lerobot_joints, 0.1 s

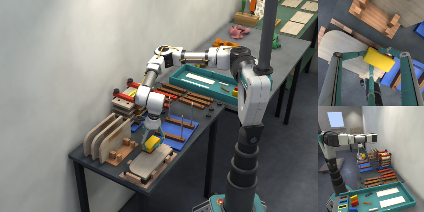R joints 86 26 -93 98 -106 88 21, 506 -24 78, 14 -10 -99, -61 -79 -1, 44, tips 0 -22 197, 28 15 198, -26 17 197. Torso joints 362. Base. Camera 608 1574 1437, -8 -82 -57, -100 10 0
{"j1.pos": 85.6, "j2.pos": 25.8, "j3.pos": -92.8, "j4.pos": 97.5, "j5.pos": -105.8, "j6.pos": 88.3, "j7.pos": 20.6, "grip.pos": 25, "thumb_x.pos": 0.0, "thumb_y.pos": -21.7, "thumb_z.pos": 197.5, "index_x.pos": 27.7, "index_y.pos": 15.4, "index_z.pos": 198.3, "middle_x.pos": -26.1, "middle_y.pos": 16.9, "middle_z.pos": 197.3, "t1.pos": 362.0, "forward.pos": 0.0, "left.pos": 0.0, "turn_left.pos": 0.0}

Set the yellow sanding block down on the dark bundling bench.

{"j1.pos": 85.3, "j2.pos": 27.8, "j3.pos": -93.4, "j4.pos": 100.3, "j5.pos": -106.4, "j6.pos": 88.3, "j7.pos": 21.5, "grip.pos": 16, "thumb_x.pos": 0.0, "thumb_y.pos": -1.0, "thumb_z.pos": 191.0, "index_x.pos": -32.9, "index_y.pos": -1.9, "index_z.pos": 169.3, "middle_x.pos": 30.2, "middle_y.pos": -4.0, "middle_z.pos": 170.5, "t1.pos": 361.7, "forward.pos": -0.1, "left.pos": 0.1, "turn_left.pos": 0.0}
